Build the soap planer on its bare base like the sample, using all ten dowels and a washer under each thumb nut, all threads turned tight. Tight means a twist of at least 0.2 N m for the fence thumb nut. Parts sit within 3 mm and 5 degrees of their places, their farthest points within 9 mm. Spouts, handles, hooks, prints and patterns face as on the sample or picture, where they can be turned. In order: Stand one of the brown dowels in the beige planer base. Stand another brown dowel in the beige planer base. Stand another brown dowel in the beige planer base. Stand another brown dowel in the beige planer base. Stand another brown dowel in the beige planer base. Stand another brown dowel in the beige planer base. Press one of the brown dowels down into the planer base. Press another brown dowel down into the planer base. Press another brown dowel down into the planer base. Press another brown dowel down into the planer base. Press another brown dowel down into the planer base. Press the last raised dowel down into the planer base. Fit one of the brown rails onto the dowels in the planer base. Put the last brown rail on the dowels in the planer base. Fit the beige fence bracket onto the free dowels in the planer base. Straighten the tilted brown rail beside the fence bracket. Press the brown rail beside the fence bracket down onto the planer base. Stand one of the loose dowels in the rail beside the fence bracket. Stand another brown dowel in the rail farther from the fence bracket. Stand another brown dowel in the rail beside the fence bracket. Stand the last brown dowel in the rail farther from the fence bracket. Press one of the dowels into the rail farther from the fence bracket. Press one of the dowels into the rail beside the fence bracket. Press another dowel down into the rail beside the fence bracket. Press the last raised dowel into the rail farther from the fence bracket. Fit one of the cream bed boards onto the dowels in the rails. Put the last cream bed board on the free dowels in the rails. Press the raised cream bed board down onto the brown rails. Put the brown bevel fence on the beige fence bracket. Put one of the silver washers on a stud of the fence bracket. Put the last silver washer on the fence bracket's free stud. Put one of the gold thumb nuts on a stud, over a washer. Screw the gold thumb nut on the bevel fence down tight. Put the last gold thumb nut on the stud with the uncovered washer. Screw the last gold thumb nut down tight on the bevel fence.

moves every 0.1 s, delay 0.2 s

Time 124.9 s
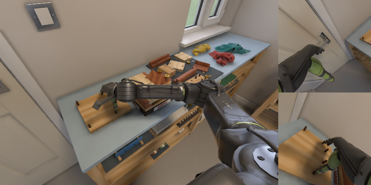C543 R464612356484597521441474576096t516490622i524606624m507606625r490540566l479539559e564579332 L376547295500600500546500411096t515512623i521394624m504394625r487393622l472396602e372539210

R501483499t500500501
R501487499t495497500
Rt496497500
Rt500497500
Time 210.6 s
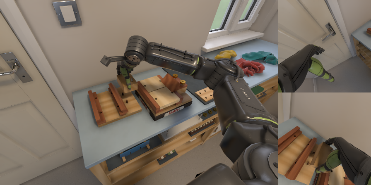C543 R482594369500600501455499589095t515492624i524602625m506602625r490543555l478542551e569561335 L376548294500600500546500411096t515512623i521394624m504394625r487393622l472396602e372539209

hold
R501499499500500500500
hold
hold
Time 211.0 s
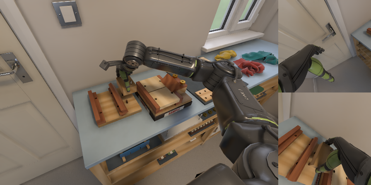C543 R482595369500600502456498590095t515492624i524602625m506602625r490543555l478542551e569562335 L376547294500600500546500411096t515512623i521394624m504394625r487393622l472396602e372539209

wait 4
R501499498501500499500
R502501498
R502505499
R502509499500500499500
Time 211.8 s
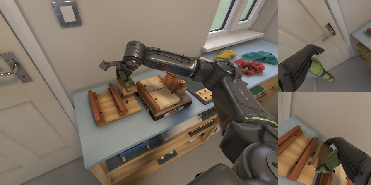C543 R482596368501600502455498589095t515492624i524602625m506602625r490543555l478542551e569562335 L376547294500600500546500411096t515512623i521394624m504394625r487393622l472396602e372539209

R501511499
R500511499
R500510500
R501510499
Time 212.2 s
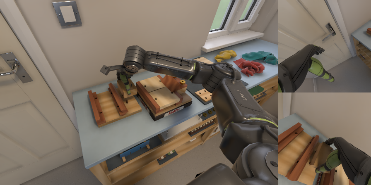C543 R483600368502600502455499589095t515492624i524602625m506602625r490543555l478542551e569564334 L376547294500600500546500411096t515512623i521394624m504394625r487393622l472396602e372539209

R501511499
R501510499t501541501
R501509500
R501508499
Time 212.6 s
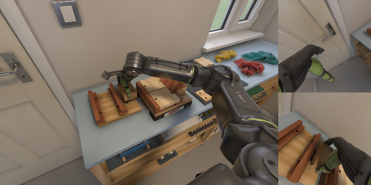C543 R483605368502600502455499589095t515492624i524602625m506602625r490543555l478542551e569566334 L376547294500600500546500411096t515512623i521394624m504394625r487393622l472396602e372539209

R501505500
R501502500
hold
R501499499
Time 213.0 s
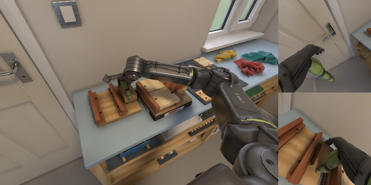C543 R483609369502600502455499589095t515492624i524602625m506602625r490543555l478542551e569568333 L376547294500600500546500411096t515512623i521394624m504394625r487393622l472396602e372539209

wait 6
R502499500
R502500500
R501502499
R501503499
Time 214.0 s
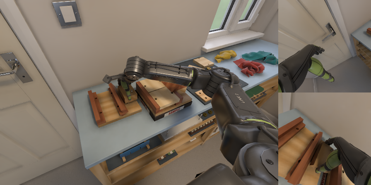C543 R483609369502600502455499589095t515492624i524602625m506602625r490543555l478542551e570568333 L376547294500600500546500411096t515512623i521394624m504394625r487393622l472396602e372539209

R501504499
R501506499
R501507499
R501509499
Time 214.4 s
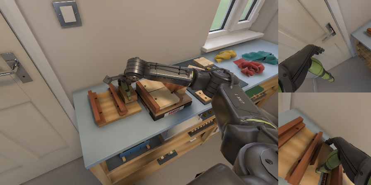C543 R483610369501600503455498589095t514492624i524602625m506602625r490543555l478542551e570568334 L376547294500600501546500411096t515512623i521394624m504394625r487393622l472396602e372539209

R501511499
R501513499
R501515499t503543501i499478503m500481500
R501517499
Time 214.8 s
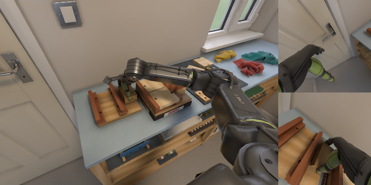C543 R482610370501600503456497590095t513492624i523602625m506602625r490543555l478542551e569569334 L376547295500600501546501411096t515512623i521394624m504394625r487393622l472396602e372539210

R501519499499500499500
R502515498
R502514498
R502514498
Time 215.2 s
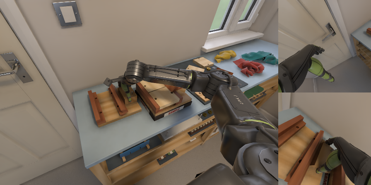C543 R483613369501600503456498590095t513492624i523602625m506602625r490543555l478542551e570570333 L376548295500600501546500411096t515512623i521394624m504394625r487393622l472396602e372539210

R501515498
R501517498
R502516499
hold
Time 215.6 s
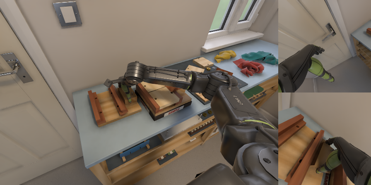C543 R482614370501600503456498590096t513492624i523602624m506602625r490543555l478542551e569571334 L376547295500600501546501411096t515512623i521394624m504394625r487393622l472396602e372539210

R502511499
R502506499e502499500
R502503499e501496501
R502501499e501498500
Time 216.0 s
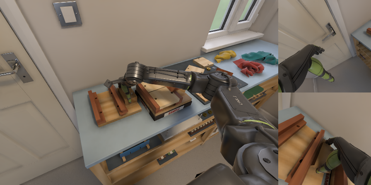C543 R482614369501600503456498590095t514492624i524602625m506602625r490543555l478542551e569570334 L376547295500600501546500411096t515512623i521394624m504394625r487393622l472396602e372539210

R502500499
hold
hold
hold
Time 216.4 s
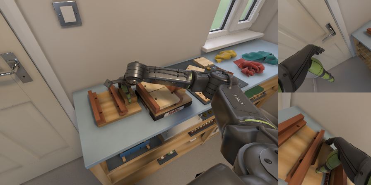C543 R483614369502600502456499590095t514492624i524602625m506602625r490543555l478542551e570569333 L376548294500600500546500411096t515512623i521394624m504394625r487393622l472396602e372539209

R502501499t501532503i499483503m500486501
Rt500511502i500494501m500495500
Rt500499500i500501500m500501500
Rt500497499i500503500m500503500
Rt500496499i500504499
hold
Rm500501500
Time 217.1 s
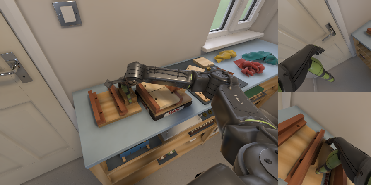C543 R483614369502600502456499590096t514489623i524607624m507605625r490543555l478542551e570570333 L376548294500600500546500411096t515512623i521394624m504394625r487393622l472396602e372539209

hold
hold
hold
Ri500502499
Rt500501500
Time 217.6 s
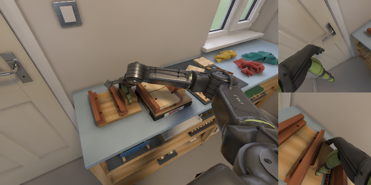C543 R483614369501600502456498590096t514486622i524606624m507606625r490543555l478542551e570570333 L376548294500600500546500411096t515512623i521394624m504394625r487393622l472396602e372539209

Ri500503499
Rt500502500
Ri500503499
R501498500t501503501i500501500
R500494500t500501500i500499500
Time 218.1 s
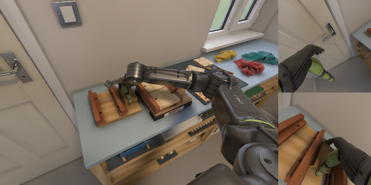C543 R483614369502600502456499590096t514486621i524609623m507606625r490543555l478542551e570570333 L376548294500600500546500411096t515512623i521394624m504394625r487393622l472396602e372539209

R500489500t500498499
R500485499t499495498
R501484499t500499500r500499502l500499501
R501489499t501502502i500499501r500498506l500498505
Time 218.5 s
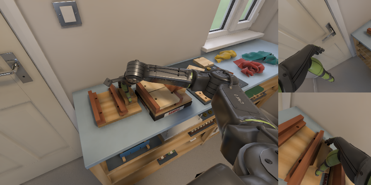C543 R483611369502600502456499590096t514484621i524608623m507606625r490543555l478542551e570568333 L376548294500600500546500411096t515512623i521394624m504394625r487393622l472396602e372539209

Rt501504502r500498504l500498504
R501499500r500497504l500500504
Rr500498504l501499504
Ri500499500l501499504
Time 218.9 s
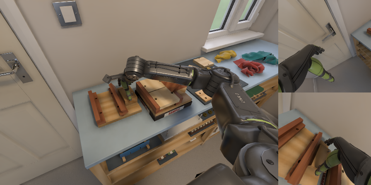C543 R483608369502600502456499590096t515487622i524607624m507606625r490540561l478540555e570567333 L376548294500600500546500411096t515512623i521394624m504394625r487393622l472396602e372539209

hold
R501495499t500515502i500488501m500488500r500501503l500500502
R501486499t500516502i500484501
R500480498499496500500i500486501m500488500
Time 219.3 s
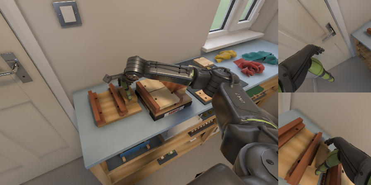C543 R483607369502600502456499590090t515494624i524598625m507599625r490540565l479539559e570567333 L376548294500600500546500411096t515512623i521394624m504394625r487393622l472396602e372539209

R499480494497489499500i500488500m500488500
R498483491495482497500t500509500i500488500m500488500
R497486488494477496500i500489500m500488500
R496489487494474495500t500500498i500488500m500488500
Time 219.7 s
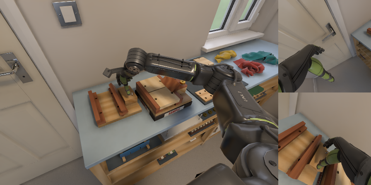C543 R482600366504600499443503582063t515507627i524583625m506586625r490540566l478539560e570563334 L376548294500600500546500411096t515512623i521394624m504394625r487393622l472396602e372539209

R496490487494473494500t500507499i500490500m500488500
R496492486494472493500t500510500i500495500m500495500
R496494485495472493500t500511500i500497500m500495500
R496495485496473493500t500503500i500499500m500499500e485494504
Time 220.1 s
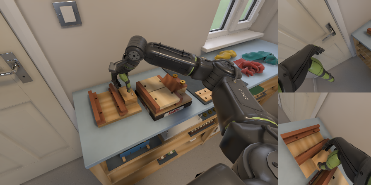C543 R481596361514599493416516552042t515514624i524571625m506573625r490540566l478539560e567561335 L376548294500600500546500411096t515512623i521394624m504394625r487393622l472396602e372539209

R496496485497473493500t501510498i499493499m500492498r500500499l501500499e484493504
R497498486498473492500t500504500i500499500m500498500r499500500l501500500
R496500485499473492500
R496503485500473492500t501516496i500494498m499494498r500500498l500500499
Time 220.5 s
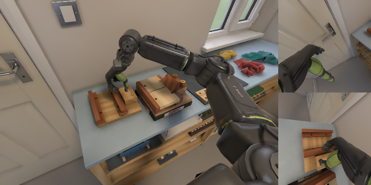C543 R479595355528596497405528514028t516524624i523566625m506567624r490540566l479539559e560558337 L376547294500600500546500411096t515512623i521394624m504394625r487393622l472396602e372539209

R497507484501473492500t500501500i500501500m500501500r501500500l499500500
R497510485501474492500l500500501
R497512486501476493500r500500501l500500501
R498515489501482495500
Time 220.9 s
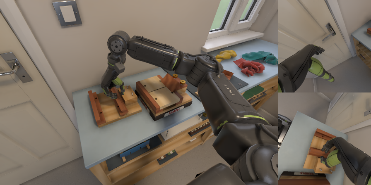C543 R478597349538592511411539476025t515528624i523567625m506568625r491540566l478539560e552558337 L376547294500600500546500411096t515512623i521394624m504394625r487393622l472396602e372539209

R500519493501489497500
R501518496501494498500
R501512498
R501505499
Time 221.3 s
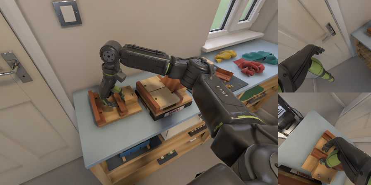C543 R477605346540590520420545460029t515525624i523569625m506569625r490540566l478539560e549561337 L376547294500600500546500411096t515512623i521394624m504394625r487393622l472396602e372539209

hold
hold
hold
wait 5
R501501501
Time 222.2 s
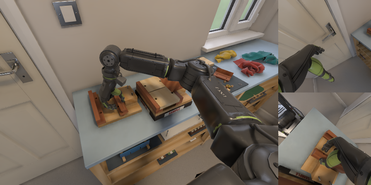C543 R477607346540589520420545460029t515525624i523569625m506569625r490540566l478539560e549562337 L376547294500600500546500411096t515512623i521394624m504394625r487393622l472396602e372539209

R502503501
R503505501
R504507501
R505507501e503500500
R505506501
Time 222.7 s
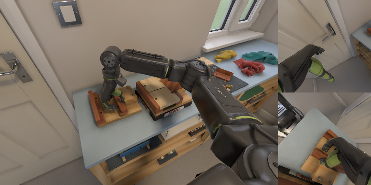C543 R478608346540589520420545460029t515525624i523569625m506569625r490540566l478539560e550563337 L376547294500600500546500411096t515512623i521394624m504394625r487393622l472396602e372539209

R504504502
R503503501
hold
hold
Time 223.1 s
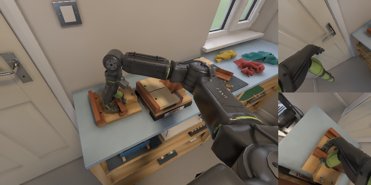C543 R479611347540589520420545460029t515525624i523569625m506569625r490540566l478539560e551564337 L376547294500600500546500411096t515512623i521394624m504394625r487393622l472396602e372539209

R501499499
hold
Rt500505500i500496500m500495500
hold
Rt500505500i500495500m500495500
Rt500504500i500495500m500495500
Rt500504500i500495500m500495500
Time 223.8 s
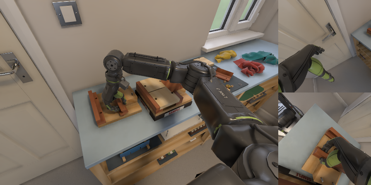C543 R479612347540589520420545460021t515529624i523565625m506565625r490540566l478539560e551564337 L376547294500600500546500411096t515512623i521394624m504394625r487393622l472396602e372539209

Rt500499500i500495500m500495500
Rt500503499i500498499m500498499
Rt501513496i499495498m499495497r500500498l501500498
Rt502522493i499492497m499492496r500500497
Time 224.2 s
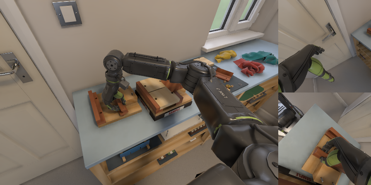C543 R479611347540589520420545460017t515529625i524561626m507561626r490540566l478539560e551564337 L376547294500600500546500411096t515512623i521394624m504394625r487393622l472396602e372539209

Rt502523492i499490497m499491496r500500497l501500497
Rm500490495r500500497
Rr500500497l501500497
Rr500500497
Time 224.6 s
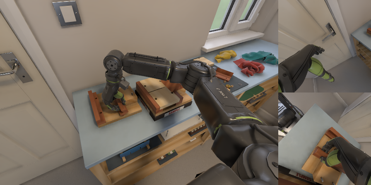C543 R479612347540589520420545460014t515532624i524561625m506561625r490540563l479539557e551564337 L376547294500600500546500411096t515512623i521394624m504394625r487393622l472396602e372539209

Ri498490496m499490496r500500497l500500498
Rt502522492r500500497l500500498
hold
R502498500499500502500r500501498l500501498
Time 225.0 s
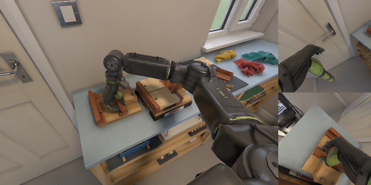C543 R479612347540589520420545460014t515532624i524560625m506561625r490540560l479539554e551564337 L376547294500600500546500411096t515512623i521394624m504394625r487393622l472396602e372539209

R503498501497500505500
R504497501496500508500
R506497501496500510500i498489496r499501499l500501499
R507497502495500511500
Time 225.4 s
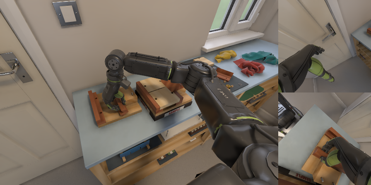C543 R479611347536592517418540459014t515532624i524561625m506561625r491540557l479540552e555565337 L376547294500600500546500411096t515512623i521394624m504394625r487393622l472396602e372539209

R506497502494500512500
R506498502494500512500r500502499l500501499
R507498502494500512500
R506498502495500512500
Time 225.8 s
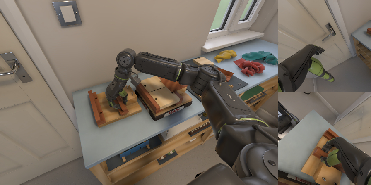C543 R481611348520597510413522457014t515532624i524561625m506561625r490541557l478541552e563568335 L376547294500600500546500411096t515512623i521394624m504394625r487393622l472396602e372539209

R506499501495501511500
R505499501496501509500
R504499501497500507500
R503499500497500505500
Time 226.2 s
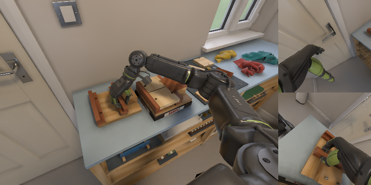C543 R482611348503600502410504456014t515532624i524561625m506561625r490543556l478542551e570572332 L376547294500600500546500411096t515512623i521394624m504394625r487393622l472396602e372539209

R502499500498500503500
R502499500499500502500
hold
hold
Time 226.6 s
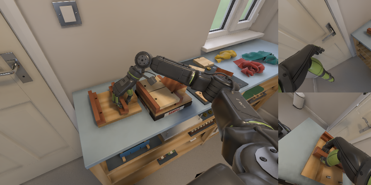C543 R483611349497600499410496456014t515532624i524561625m506561625r490543556l478542551e572573331 L376547294500600500546500411096t515512623i521394624m504394625r487393622l472396602e372539209

hold
R501501499t504531487i497484494m499484492
R501502499t505535483i497481492m499482490
R501504499t505536482m499481490
R501505499
